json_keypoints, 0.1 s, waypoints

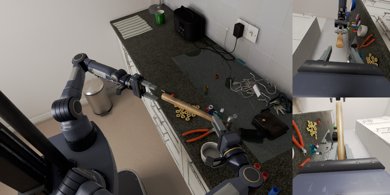R 611 -197 209, 18 98 0, 0 0 100, 24. L 469 56 206, 51 -86 -3, -5 0 -100, 60. Camera 307 -559 844, 13 68 -72, 92 -35 -17
{"right": {"points": [590.3, -315.3, 208.6, 611.4, -197.1, 187.1, 611.4, -197.2, 230.6]}, "left": {"points": [407.1, 159.1, 209.2, 466.6, 56.2, 165.9, 470.4, 56.0, 246.3]}}

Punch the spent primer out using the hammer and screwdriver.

{"right": {"points": [589.7, -315.2, 209.8, 610.8, -197.1, 199.7, 611.0, -197.1, 219.7]}, "left": {"points": [414.0, 150.6, 210.0, 473.6, 46.9, 168.9, 473.8, 46.2, 249.3]}}
